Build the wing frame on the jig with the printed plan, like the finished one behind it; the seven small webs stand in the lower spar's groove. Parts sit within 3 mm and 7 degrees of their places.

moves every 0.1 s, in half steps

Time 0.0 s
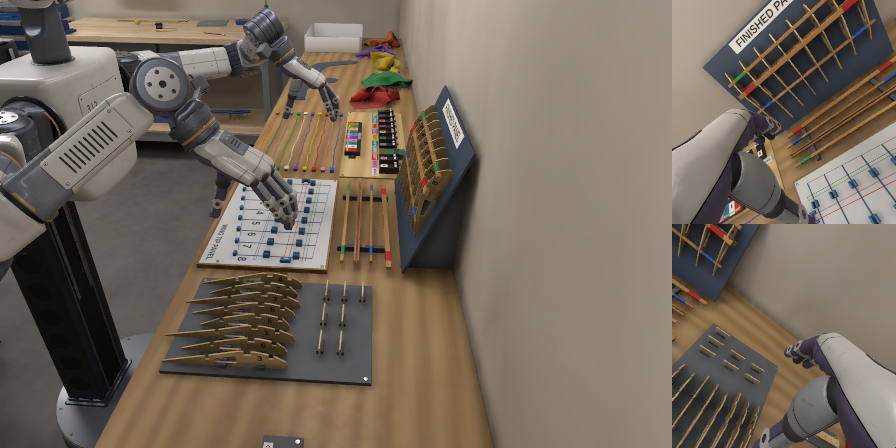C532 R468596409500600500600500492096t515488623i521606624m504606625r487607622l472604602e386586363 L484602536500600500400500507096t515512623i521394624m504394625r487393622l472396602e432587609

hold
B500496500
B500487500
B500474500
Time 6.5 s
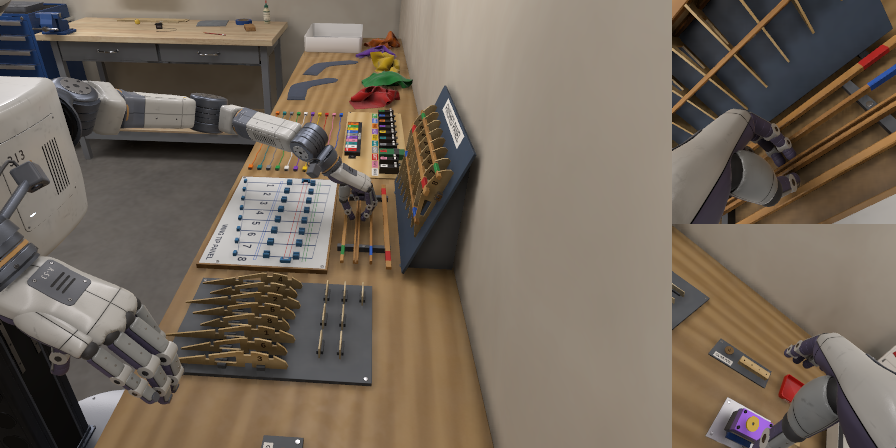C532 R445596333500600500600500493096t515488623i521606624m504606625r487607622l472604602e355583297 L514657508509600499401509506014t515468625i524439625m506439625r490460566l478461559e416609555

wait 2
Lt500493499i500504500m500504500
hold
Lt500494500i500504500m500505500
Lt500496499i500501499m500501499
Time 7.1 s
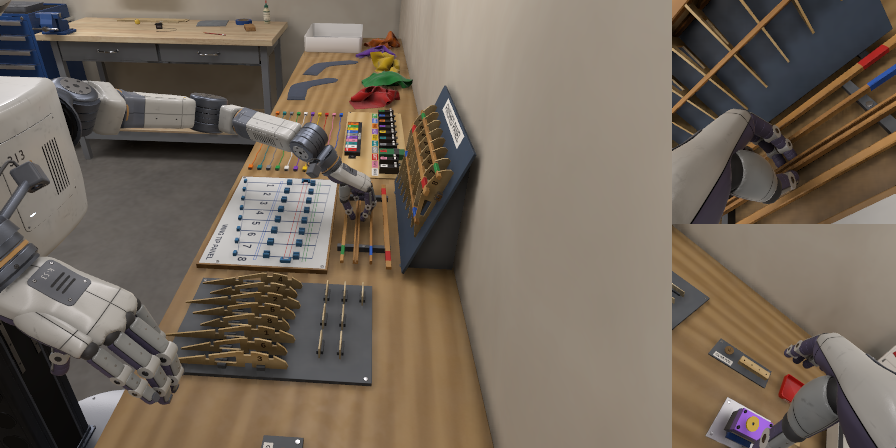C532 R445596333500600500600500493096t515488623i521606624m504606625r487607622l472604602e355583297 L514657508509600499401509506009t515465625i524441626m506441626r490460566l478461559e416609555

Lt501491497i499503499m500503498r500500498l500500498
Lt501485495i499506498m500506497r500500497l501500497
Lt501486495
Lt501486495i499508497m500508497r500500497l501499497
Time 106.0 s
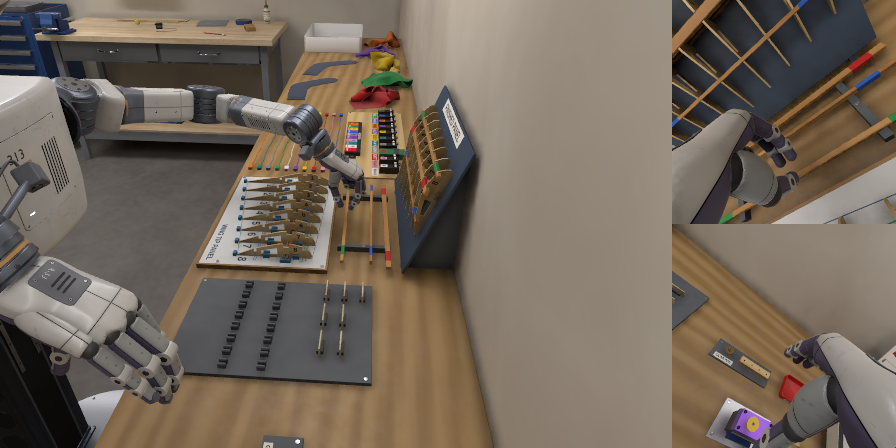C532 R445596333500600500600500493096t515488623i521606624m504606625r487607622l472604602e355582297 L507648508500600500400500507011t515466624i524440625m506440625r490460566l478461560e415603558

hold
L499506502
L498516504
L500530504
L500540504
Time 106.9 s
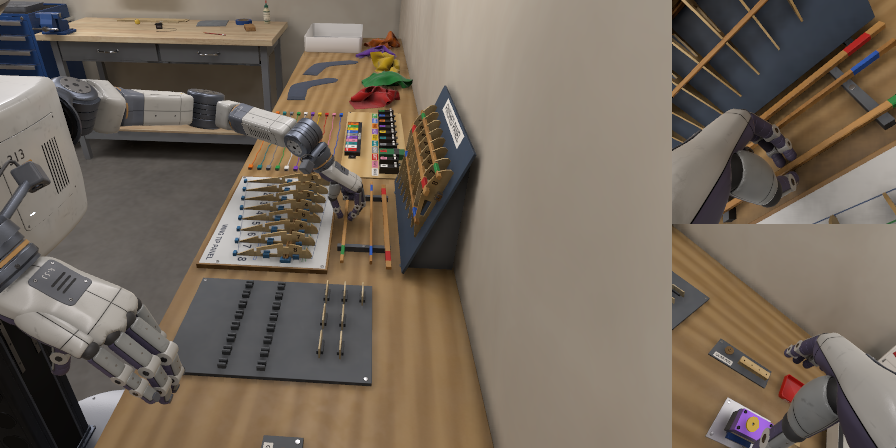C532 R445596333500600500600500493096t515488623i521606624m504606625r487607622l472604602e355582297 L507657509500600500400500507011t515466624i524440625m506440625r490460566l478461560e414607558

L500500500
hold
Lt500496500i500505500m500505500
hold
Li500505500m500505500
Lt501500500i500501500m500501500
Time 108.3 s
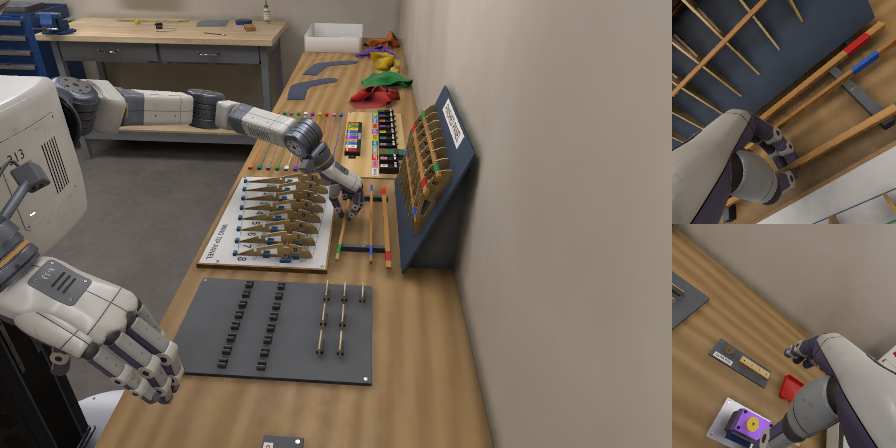C532 R445596333500600500600500493096t515488623i521606624m504606625r487607622l472604602e355582297 L507657509500600500400500507003t515463624i524445625m507444625r490460560l479461554e414606558

L500480500t502487496r500499497l500499498
L500462500
L496446500
L482448501r499499498l500499499
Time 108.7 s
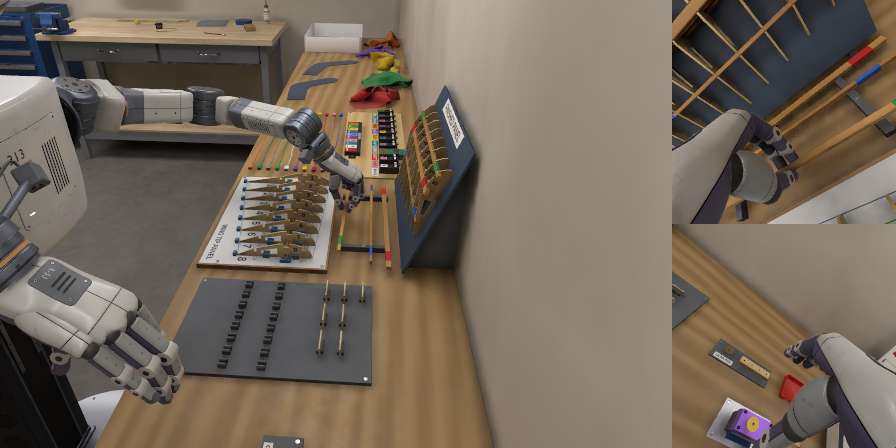C532 R445596333500600500600500493096t515488623i521606624m504606625r487607622l472604602e355582297 L507649509500600500400500507003t515463624i524445625m506444625r491459558l479460552e414604558

L463462503
L438482505e463480534
L421496506i498507498r500498499l500499499
L423504505
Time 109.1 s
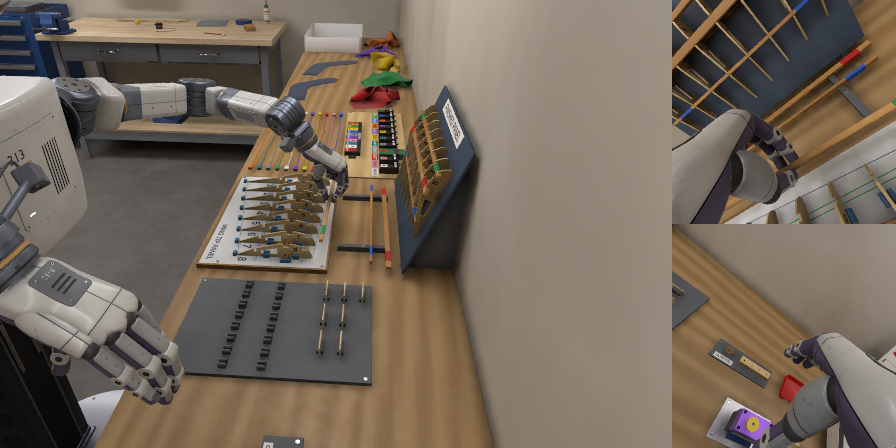C532 R445596333500600500600500493096t515488623i521606624m504606625r487607622l472604602e355582297 L495644509500600500400500507003t515463624i524445625m506444625r490458556l478459551e406600565

L437510504
L463518503
L484520501
L496514500
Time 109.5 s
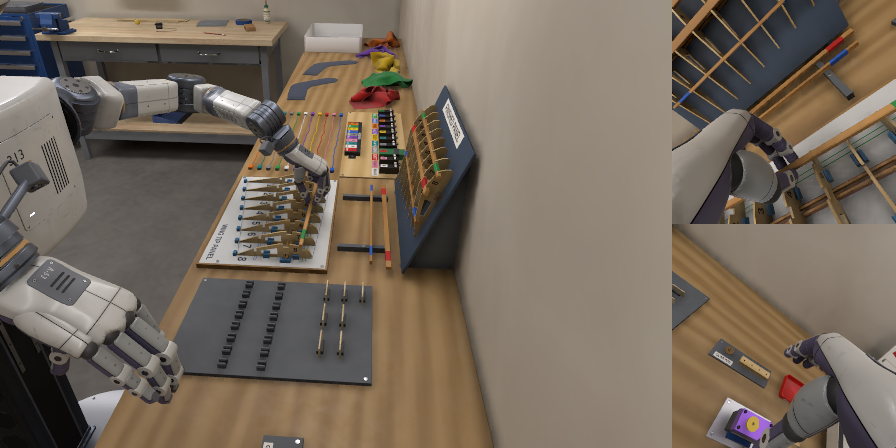C532 R445596333500600500600500493096t515488623i521606624m504606625r487607622l472604602e355582297 L486647510500600500400500507003t515463624i524445626m506444625r490457556l478458551e400600569

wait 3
Ll501501502
hold
hold
Ll501501501
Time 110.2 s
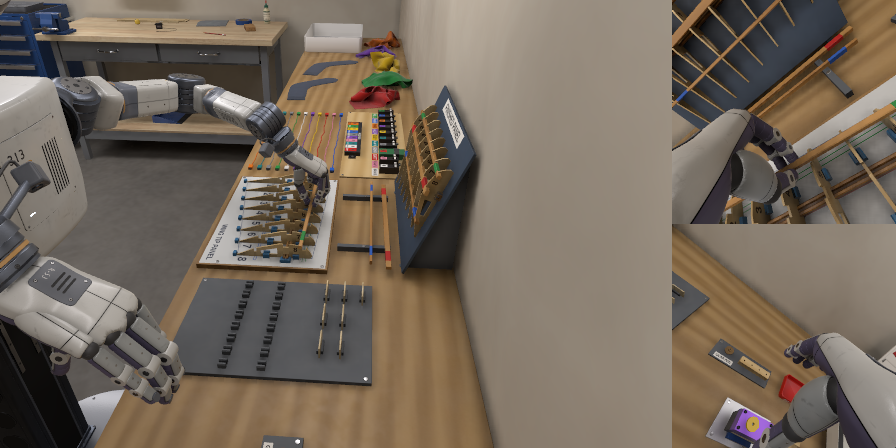C532 R445596333500600500600500493096t515488623i521606624m504606625r487607622l472604602e355582297 L485648510500600500400500507003t515463624i524445626m506444625r490457556l479460552e400600569

hold
Ll501501501
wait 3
L502502501498498499500
L504504502497496497500
L504506502497496497500
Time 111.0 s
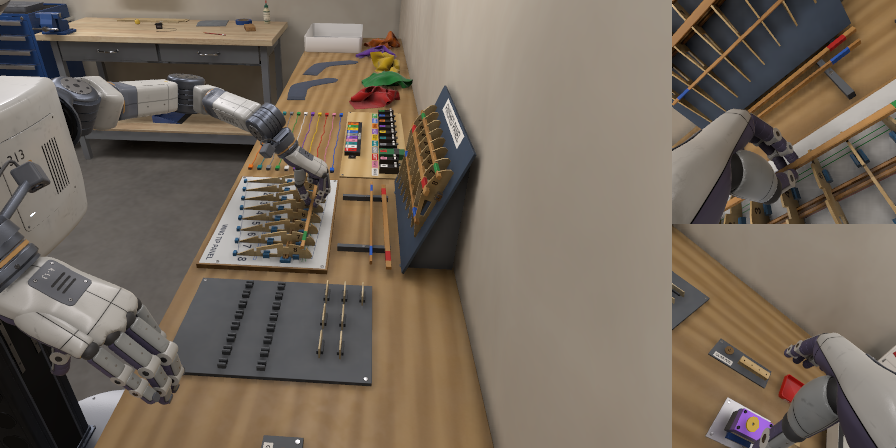C532 R445596333500600500600500493096t515488623i521606624m504606625r487607622l472604602e355582297 L486648510501600499400501506003t515463624i524445626m506444625r490457556l479460553e399600569

L502508501497498497500
L500508500
L500508500
L501510498
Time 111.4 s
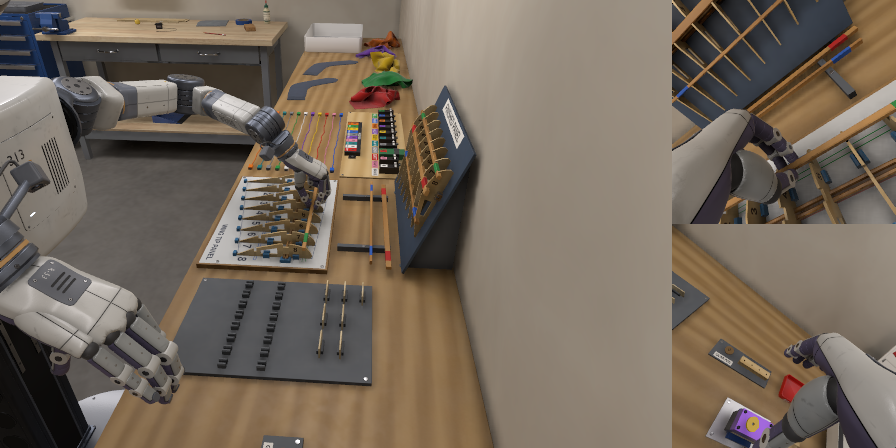C532 R445596333500600500600500493096t515488623i521606624m504606625r487607622l472604602e355582297 L486650510503600498400503505003t515463624i524445626m506444625r490457556l479460553e399600569

L500510500
L500510500
L500508500
L500506500
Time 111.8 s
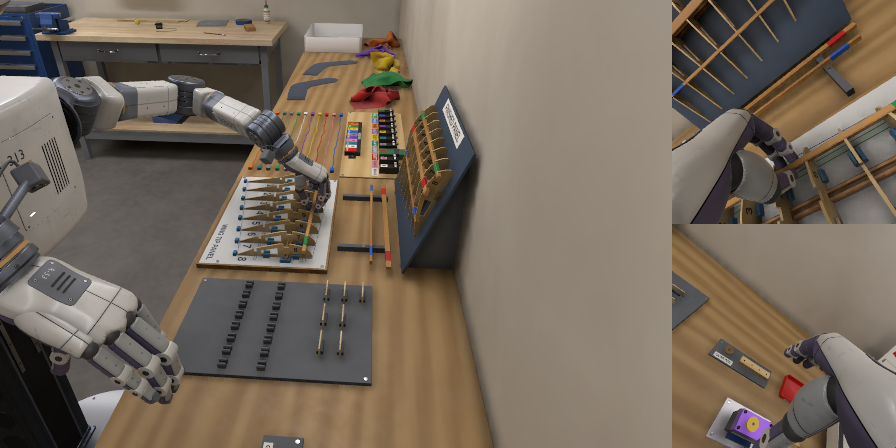C532 R445596333500600500600500493096t515488623i521606624m504606625r487607622l472604602e355582297 L486652510503600498400503505003t515463624i524445626m506444625r490457556l479460553e399601569

hold
hold
Lt501490497i499505498m500505498l500501501
Lt500497499i500502499m500502499
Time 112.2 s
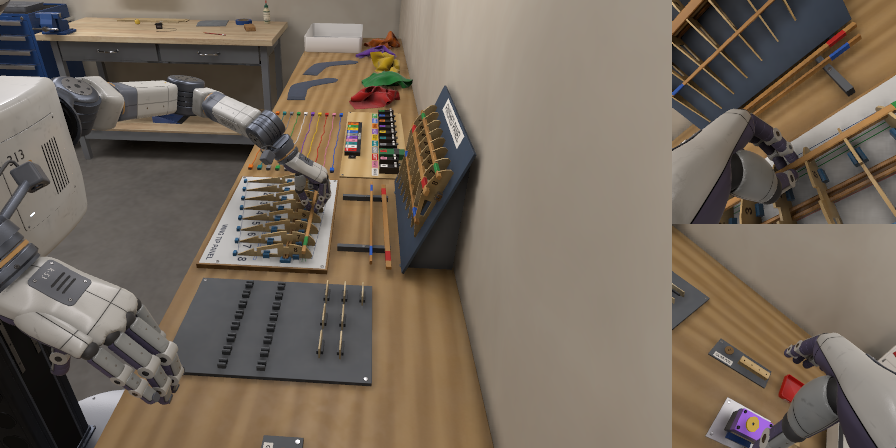C532 R445596333500600500600500493096t515488623i521606624m504606625r487607622l472604602e355582297 L486652510503600498400503505004t515463624i524445626m506444625r490457556l479461553e399601569

Lt500501500i500499500m500499500l500499500
Lt500503500i500497500m500497500l500499499
Lt500504500i500496500m500496500
Ll501500500
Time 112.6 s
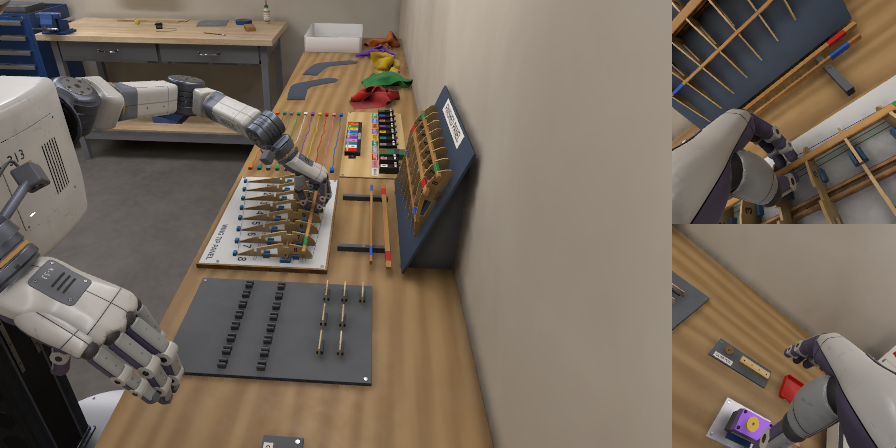C532 R445596333500600500600500493096t515488623i521606624m504606625r487607622l472604602e355582297 L486652510503600498400503505011t515467624i524441626m506441625r490457556l478460553e399601569

Lt500501500i500496500m500497500r500501502l501500502
Lr500502506l501502503
L500498500r500501504l500501505
L500492500t500501500r500502506
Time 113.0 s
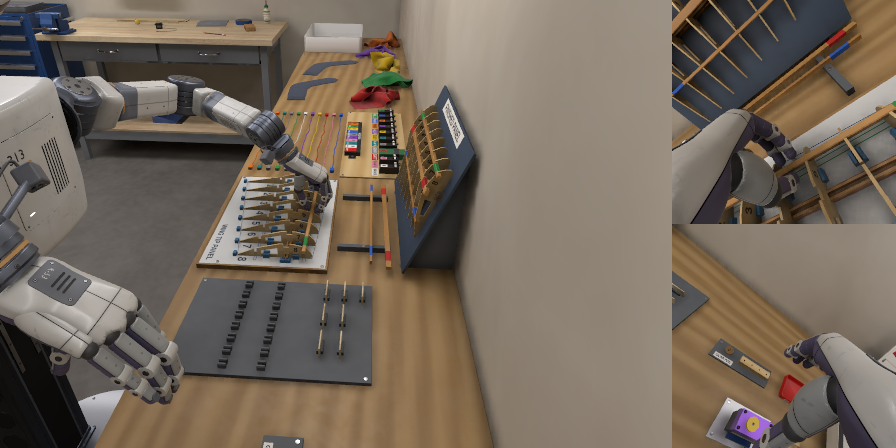C532 R445596333500600500600500493096t515488623i521606624m504606625r487607622l472604602e355582297 L486652510502600498400503505014t515467624i524438625m506439625r490458560l479462556e399601569

L500482500r500501505l500499503
L503464499r500502503
L507450499r500500502
L521452497
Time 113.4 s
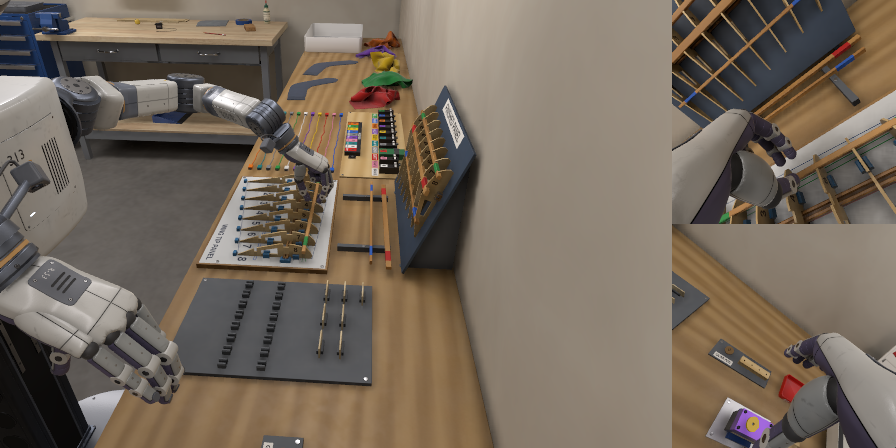C532 R445596333500600500600500493096t515488623i521606624m504606625r487607622l472604602e355582297 L487644510503600498400503505015t515468624i524438626m506438625r490460565l479461559e399599569

L539464496501502498500r500500501l500500501
L564480494502502496500
L582494493502500496500e553506465
L594500492502500496500
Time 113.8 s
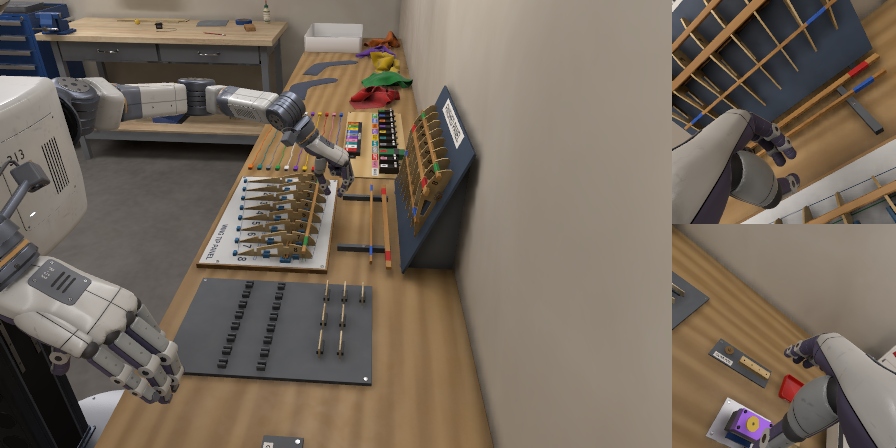C532 R445596333500600499600500493096t515488623i521606624m504606625r487607622l472604602e355582297 L502640509504600499400504505015t515468624i524438626m506438625r490460566l478461560e408600564

L596502493501502494500
L589504492501502494500
L578508494
L554524496502500496500
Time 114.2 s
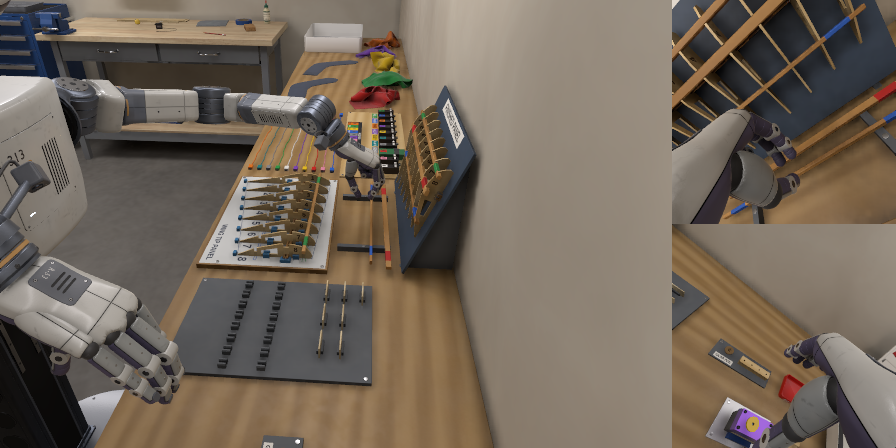C532 R445596333500600499600500493096t515488623i521606624m504606625r487607622l472604602e355582297 L520642508507600499400507507015t515468624i524438626m506438625r490460566l478461560e420602553

L534536498
L515536500502500496500
L504524500
L499512502
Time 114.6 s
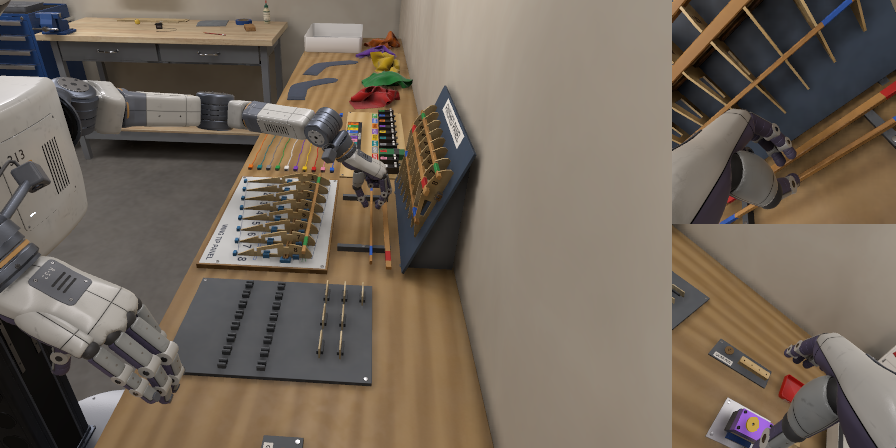C532 R445596333500600499600500493096t515488623i521606624m504606625r487607622l472604602e355582297 L523648507509600500401509507015t515468624i524438626m506438625r490460566l478461560e422605550

L500504500
hold
hold
L500508500t500499500i500501500
L499518502t500496499i499503499m500502499l501500499
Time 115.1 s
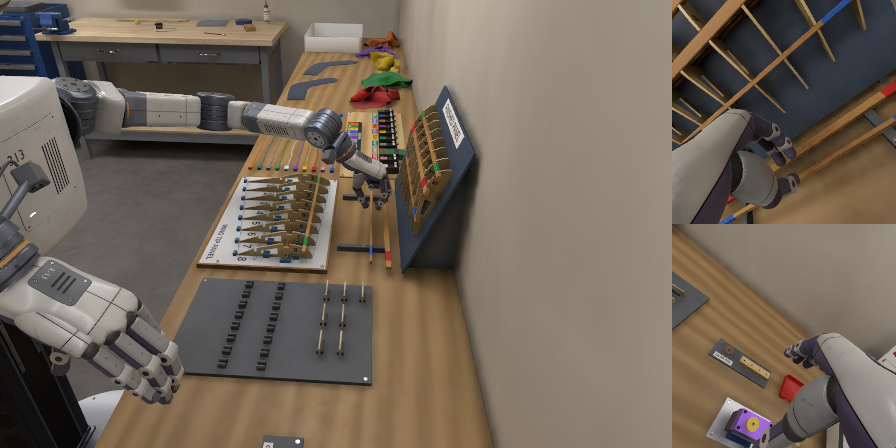C532 R445596333500600500600500493096t515488623i521606624m504606625r487607622l472604602e355582297 L523648507509600500401509507015t515468624i524438626m506438625r490460566l478461560e422606550

L499530502t500498500i500503500m500502500l501500500
L500538500498500499500t500496499i499502499m500502499l500500499
L500534500t501492498i499504499m500504499r500500497l500500498e498508499
L500524500t501500500i500501500m500501500r499500500l500500501
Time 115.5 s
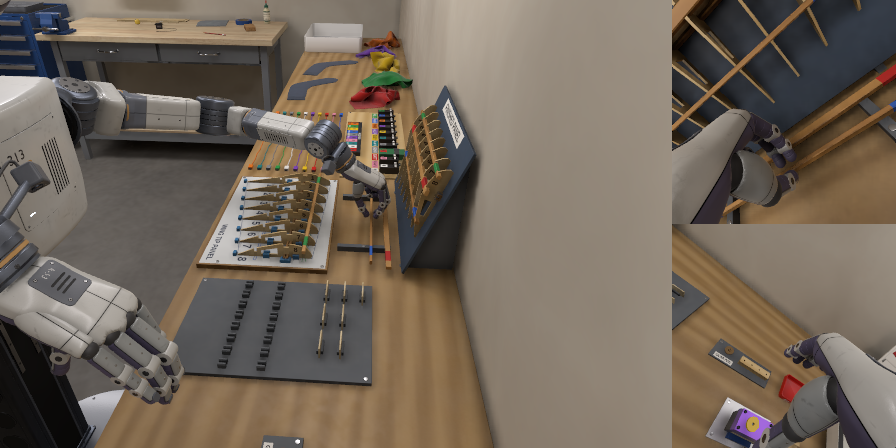C532 R445596333500600500600500493096t515488623i521606624m504606625r487607622l472604602e355582297 L523656508509600499401509507006t515463623i523442624m506441624r490460565l479461559e421608550

L500510500t500497500i500502500m500502500r500500499l500500499
Lt500495498i500503499m500503499r500500497l501500497
Lt500494498r500500497l501500497
Lt500497499r500500497l501499497
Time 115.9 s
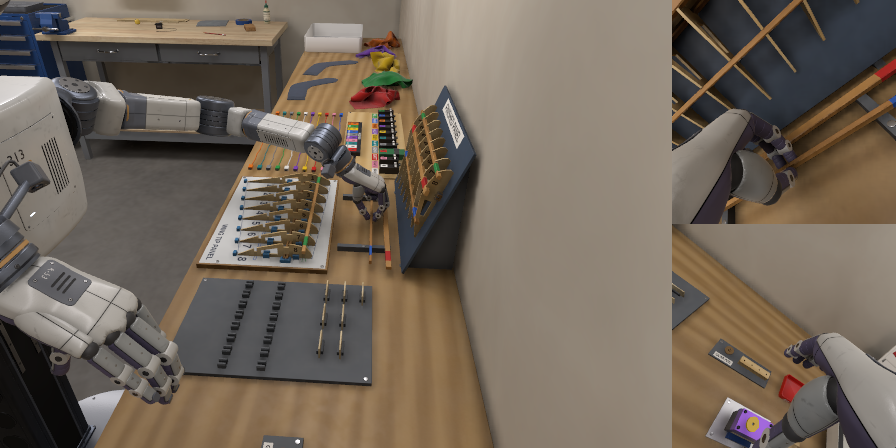C532 R445596333500600500600500493096t515488623i521606624m504606625r487607622l472604602e355582297 L523657508509600499401509507003t516461623i523443624m507443624r490460562l479461556e421608550

Lr500500497l500500498
Lt501493498i499504499m499504499l500500498
L500500500t501491497i499505499r500499497l500499498
Lt501491497l500499498
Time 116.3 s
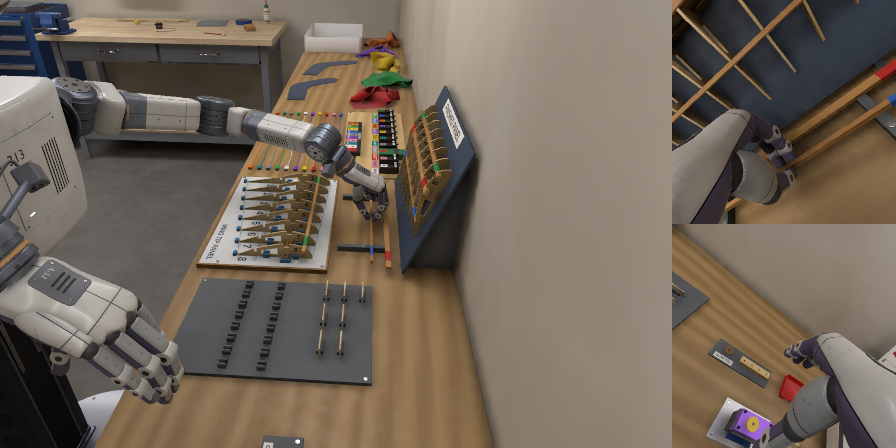C532 R445596333500600500600500493096t515488623i521606624m504606625r487607622l472604602e355582297 L523657508509600499401509507002t516461623i523444625m506444624r490460559l479460554e421608550

Lt501490497i499506498m500504498r500499498l500499498
L500498500m500505498r500499498
L500494500l500499499
L500488500r499499499l500499499
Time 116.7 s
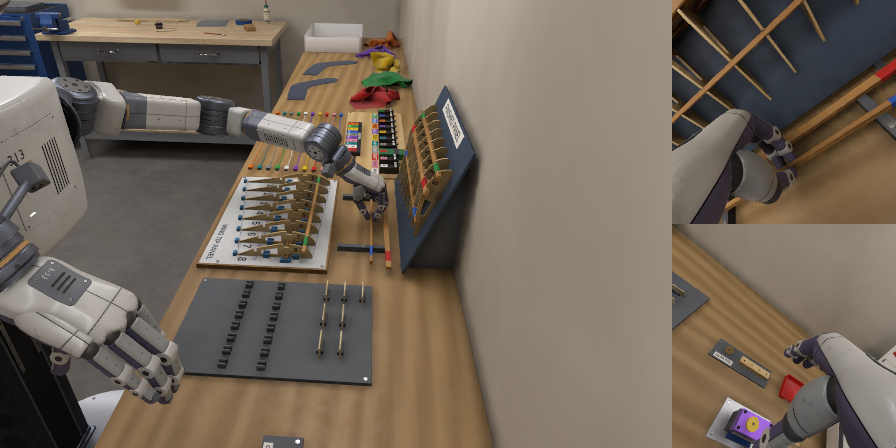C532 R445596333500600500600500493096t515488623i521606624m504606625r487607622l472604602e355582297 L523657508509600499401509507002t515461623i523444625m506444624r490459557l478459552e421608550

L500480500
L500462500
L496446500i499506498r500498499
L479450502
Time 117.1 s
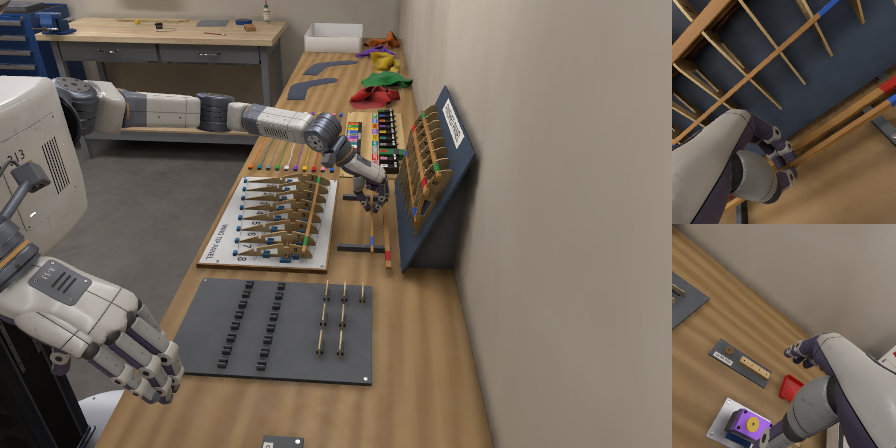C532 R445596333500600500600500493096t515488623i521606624m504606625r487607622l472604602e355582297 L523649508509600499401509507002t515461623i523444625m506444624r490458556l478458551e421606551

L459464503
L434482505
L413494507
L397500508e435482556
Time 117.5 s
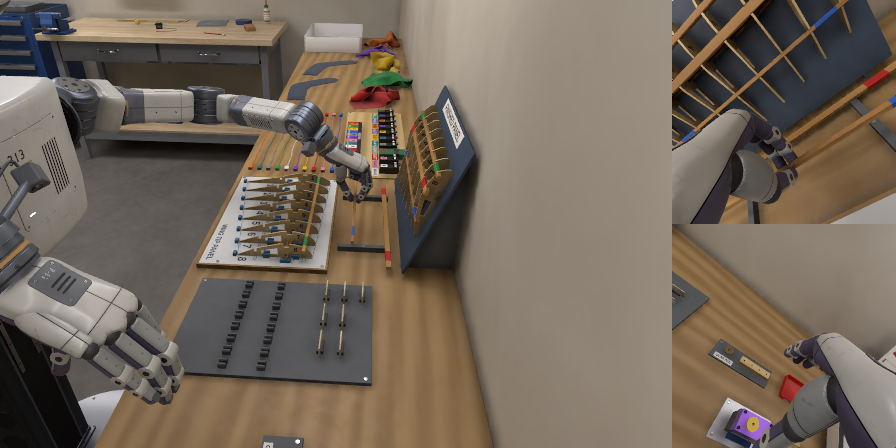C532 R445596333500600500600500493096t515488623i521606624m504606625r487607622l472604602e355582297 L510644508510600499401510507002t515461623i523444625m506444624r490457556l478458551e413604559

L390500509501500503500
L388500508
L387500508
L388500508
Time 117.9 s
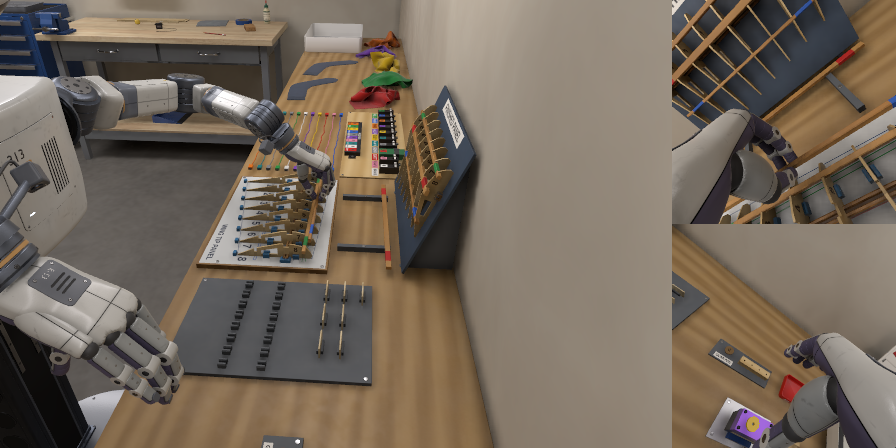C532 R445596333500600500600500493096t515488623i521606624m504606625r487607622l472604602e355582297 L486644510509600500401509506002t515461623i523444625m506444624r490457556l478458551e397599570

L389500507
L398500506
L409502507
L431514506
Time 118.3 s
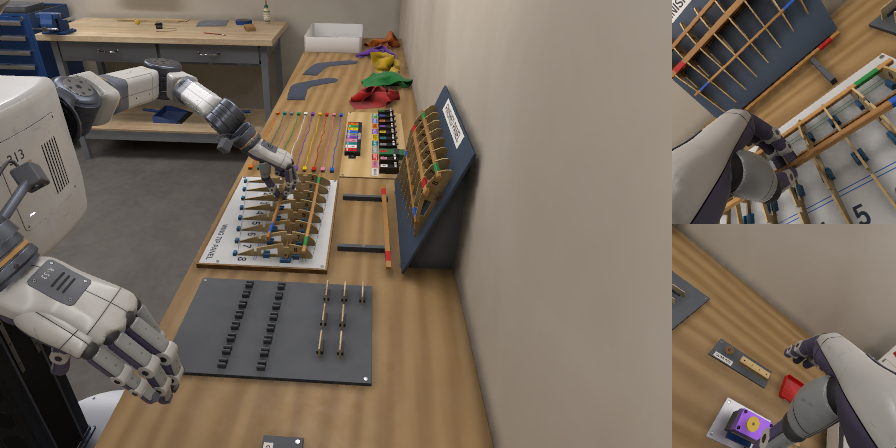C532 R445596333500600500600500493096t515488623i521606624m504606625r487607622l472604602e355582297 L464644512509600500401509506002t515461623i523444625m506444624r490457556l478458551e381591577

L455526502
L479530502
L493526501
L500516500
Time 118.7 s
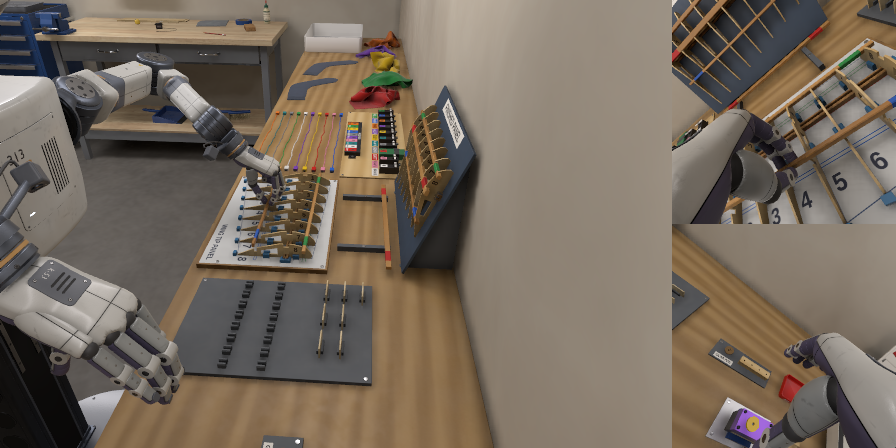C532 R445596333500600500600500493096t515488623i521606624m504606625r487607622l472604602e355582297 L458649512509600500401509507002t515461623i523444625m506444624r490457556l478458551e377589578

L500506500
hold
hold
Ll501501501
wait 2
Ll501501501
hold
Ll501501501
hold
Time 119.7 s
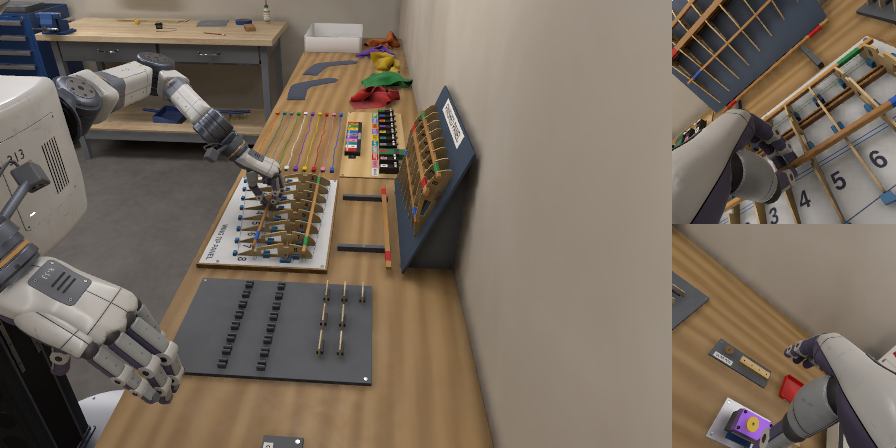C532 R445596333500600500600500493096t515488623i521606624m504606625r487607622l472604602e355582297 L458650512508600500401508507002t515461623i523444625m506444624r490456556l479460552e377590578

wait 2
L500502500
L501504498498500499500
L501508498
L502508501
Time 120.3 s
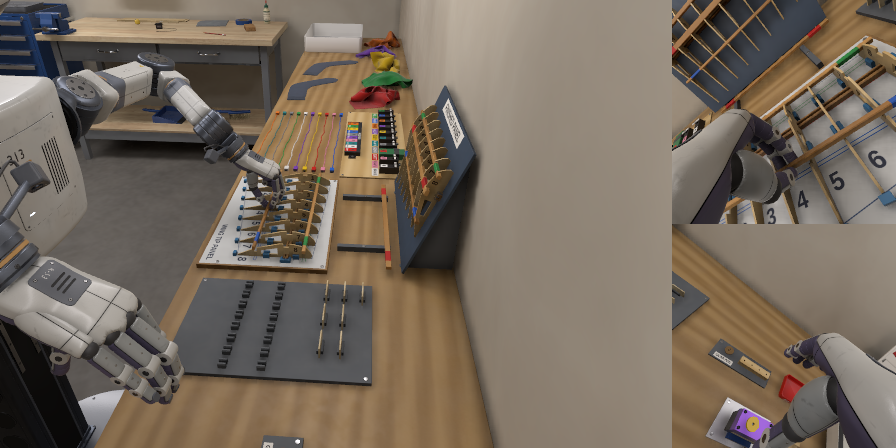C532 R445596333500600500600500493096t515488623i521606624m504606625r487607622l472604602e355582297 L458651512509600499401509506002t515461623i523444625m506444624r490456556l479460552e377590578

L500508500
L500508500
L500508500
L500508500
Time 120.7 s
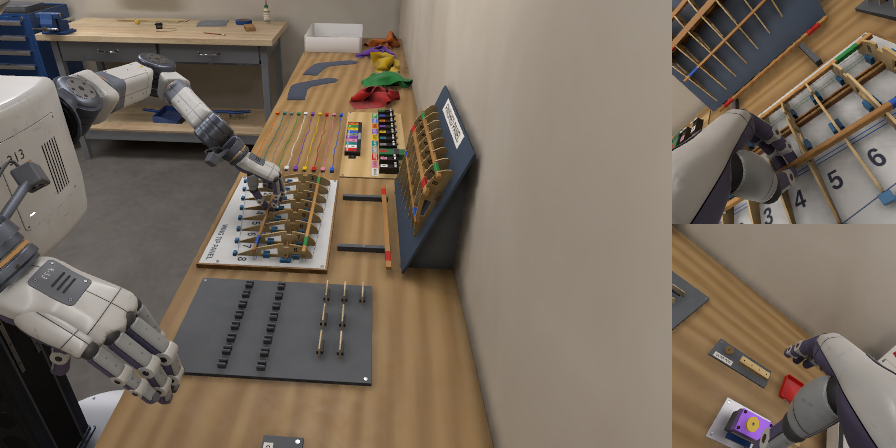C532 R445596333500600500600500493096t515488623i521606624m504606625r487607622l472604602e355582297 L458653512509600499401509506002t515461623i523444625m506444624r490456556l479460552e378590578

L500510500
L500508500
L500506500
hold
